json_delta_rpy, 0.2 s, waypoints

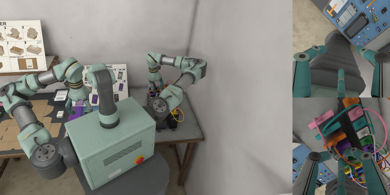R 394 -482 198, -6 -12 -99, -100 -5 7, 20, tips 0 -18 146, 15 9 146, -15 9 146. L 310 24 339, 0 0 -100, 74 -67 0, 81, tips 0 48 146, 42 -24 146, -42 -25 147. Base. Camera -411 144 1002, 62 -43 -66, -55 -83 2

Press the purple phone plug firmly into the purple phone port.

{"right": {"position": {"x": -0.2, "y": 0.1, "z": 16.9}, "grip": 0.15, "thumb": {"thumb_x": 0.0, "thumb_y": -2.6, "thumb_z": 0.0}, "index": {"index_x": 1.9, "index_y": 0.9, "index_z": 0.0}, "middle": {"middle_x": -2.9, "middle_y": 1.8, "middle_z": 0.1}}, "left": {"position": {"x": 0.0, "y": -0.1, "z": -0.2}, "thumb": {"thumb_x": 0.0, "thumb_y": 0.3, "thumb_z": 0.0}, "index": {"index_x": 0.2, "index_y": -0.1, "index_z": 0.3}, "middle": {"middle_x": 0.2, "middle_y": 0.1, "middle_z": 0.4}}, "base": {"forward": 0.0, "left": -0.2, "turn_left": 0.0}}
